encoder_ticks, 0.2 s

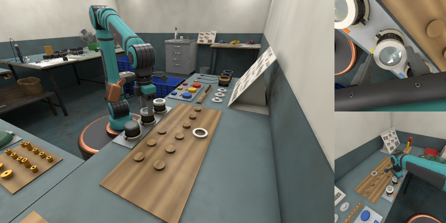R joints 50 -4 114 0 70 91, 408 -408 65, 0 0 -100, 64 -77 0, 59. Camera 585 -986 391, -13 86 -49, 99 14 -2
2612,2000,3343,2048,2846,3080,59

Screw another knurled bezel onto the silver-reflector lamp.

2613,2002,3343,2046,2845,3536,51
